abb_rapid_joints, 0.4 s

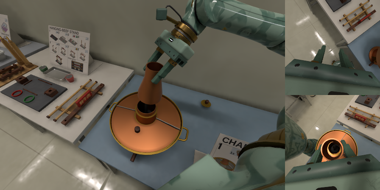R joints 106 74 -83 122 147 -81 -14, 397 -207 396, 7 65 -76, 99 -11 0, 56. L joints 55 78 -36 130 105 -99 67, 446 338 323, 46 -9 -88, -18 -98 0, 44. Torso joints 331. Base. Head -28 47. Camera 139 -37 626, 60 -32 -73, -47 -88 0
T_ROB_R: MoveAbsJ [106.0,74.4,-83.1,122.1,146.8,-80.8,-13.7], vmax, fine, tool0;
T_ROB_R: g_MoveTo 55.9;
T_ROB_L: MoveAbsJ [55.1,77.5,-35.7,129.6,105.4,-99.4,67.3], vmax, fine, tool0;
T_ROB_L: g_MoveTo 44.1;
Set_torso [330.5];
Set_base [0.0,0.0,0.0];
Set_head [-28.0,47.0];

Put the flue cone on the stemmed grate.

T_ROB_R: MoveAbsJ [98.5,77.7,-83.9,125.6,142.3,-70.8,-21.9], vmax, fine, tool0;
T_ROB_R: g_MoveTo 45.8;
T_ROB_L: MoveAbsJ [54.9,77.7,-35.7,129.6,105.2,-99.1,67.1], vmax, fine, tool0;
Set_head [-28.0,46.9];
